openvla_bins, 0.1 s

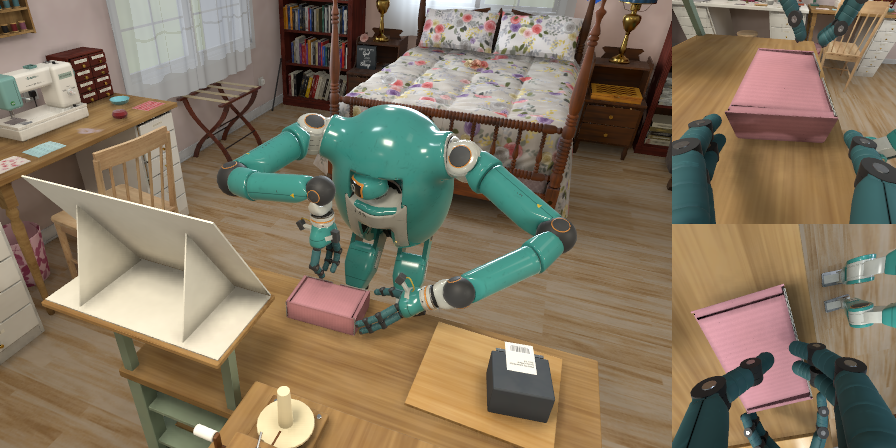R -27 120 1291, 4 85 52, 55 -46 70, 16, tips 0 -19 145, 12 13 147, -12 16 147. L 91 216 1252, -83 25 51, 35 -49 80, 126, tips 0 73 146, 12 -73 147, -12 -71 148. Base. Camera 884, 1 -85 -52

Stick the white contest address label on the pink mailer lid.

122 128 126 129 141 134 15 128 130 128 128 127 128 128 127 128 139 123 123 128 122 124 255 128 128 128 128 128 128 128 128 128 128 128 128
